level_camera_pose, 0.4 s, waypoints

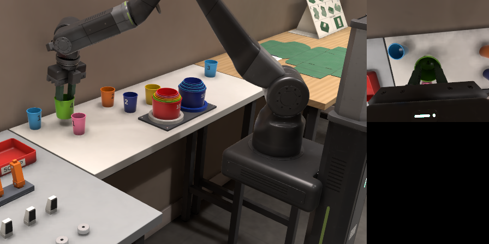R -328 596 1381, -12 99 10, 62 0 79, 31. Base. Camera 1478, 3 42 91, 100 -6 0
R418649595488599510562500579031 B500500500

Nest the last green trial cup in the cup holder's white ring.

R437635600488599509562500578034
